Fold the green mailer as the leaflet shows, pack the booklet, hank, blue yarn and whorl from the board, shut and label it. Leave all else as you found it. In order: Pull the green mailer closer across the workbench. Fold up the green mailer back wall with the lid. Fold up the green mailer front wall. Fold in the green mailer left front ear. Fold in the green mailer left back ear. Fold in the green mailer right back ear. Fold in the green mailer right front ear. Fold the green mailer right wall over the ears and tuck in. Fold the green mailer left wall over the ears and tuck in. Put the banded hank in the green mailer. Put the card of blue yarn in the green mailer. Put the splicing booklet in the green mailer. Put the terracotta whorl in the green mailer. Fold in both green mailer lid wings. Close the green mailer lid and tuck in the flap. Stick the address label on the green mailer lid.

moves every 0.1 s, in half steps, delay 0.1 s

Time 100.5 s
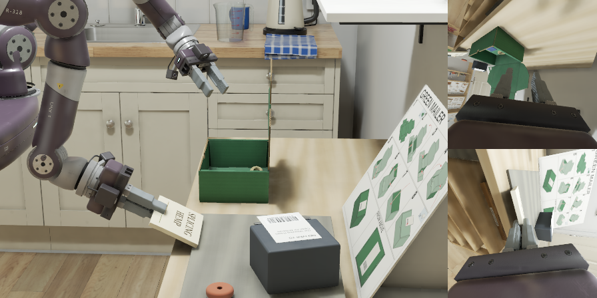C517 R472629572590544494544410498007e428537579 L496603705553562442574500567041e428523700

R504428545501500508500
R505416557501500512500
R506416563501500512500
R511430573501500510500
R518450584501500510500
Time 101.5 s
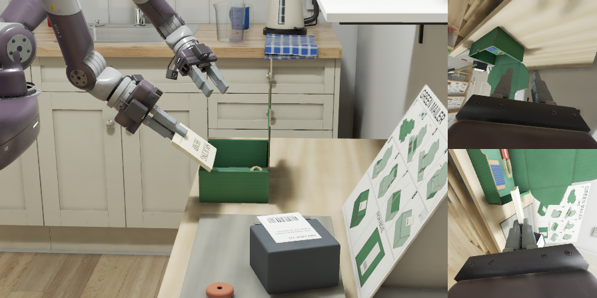C517 R480604614580560494560420497007e410509592 L496603705553562442574500567041e428523700

R525484597501500508500
R525486597501500508500
R524486591503498508500
R513490555
hold
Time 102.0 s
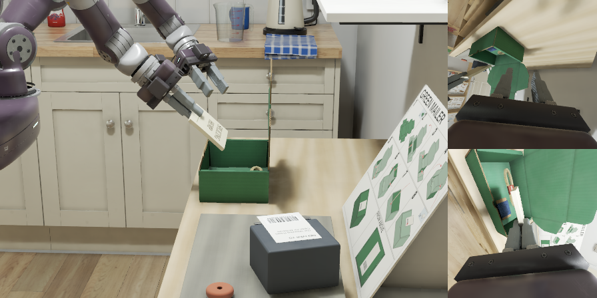C517 R487600640574567495567426496007e412513604 L496603705553562442574500567041e428523700

R498496496500500500500
hold
hold
hold
hold
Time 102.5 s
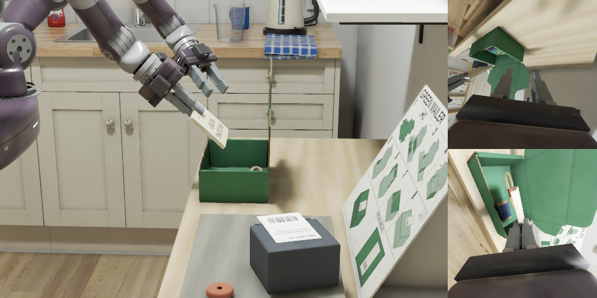C517 R487600641574567496567426496007e413514605 L496603705553562442574500567041e428523700

hold
R496496496500500498500
hold
hold
hold
